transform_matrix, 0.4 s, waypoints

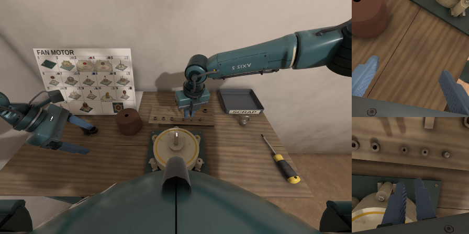R 466 -52 100, 10 3 -99, 28 -96 -1, 14. L 335 290 131, 14 -49 -86, -95 -30 2, 88. Base. Head 0 49. Camera 107 0 491, 66 0 -75, 0 -100 0
right matrix: 0.955 0.281 0.097 0.466 0.279 -0.960 0.035 -0.052 0.103 -0.006 -0.995 0.100; gripper: 0.014
left matrix: 0.267 -0.954 0.139 0.335 -0.819 -0.301 -0.488 0.290 0.507 0.017 -0.862 0.131; gripper: 0.088
base: 0.000 0.000 0.000
head: 0.001 0.849

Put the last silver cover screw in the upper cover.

right matrix: 0.898 0.384 0.215 0.503 0.375 -0.923 0.084 -0.114 0.231 0.005 -0.973 0.065
left matrix: 0.268 -0.953 0.139 0.335 -0.820 -0.301 -0.487 0.290 0.507 0.017 -0.862 0.131
